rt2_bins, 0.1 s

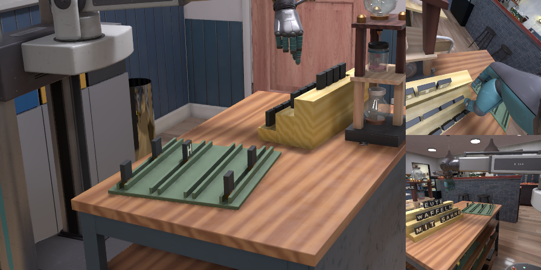R 748 47 231, 5 7 -100, 43 -90 -4, 16, tips 15 23 122, 15 72 123, 6 36 87, -8 32 78, -18 32 70. Camera 1322 -1745 664, -42 85 -33, 90 42 -5

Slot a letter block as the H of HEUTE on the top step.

0 117 109 128 128 130 98 211 128 128 128 128 128 128 128 128 128 128 128 128 128 128 128
